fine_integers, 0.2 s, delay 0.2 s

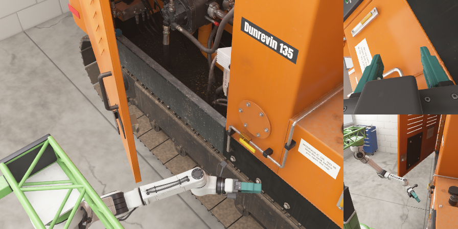R 185 -667 1059, -73 -68 6, 27 -37 -89, 64. Camera -338 77 2418, 56 -39 -73, -62 -78 -5
18454,-66658,105939,-12046,-15893,20880,6400

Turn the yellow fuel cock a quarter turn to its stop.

22744,-67515,107088,-8090,-17690,21870,6400
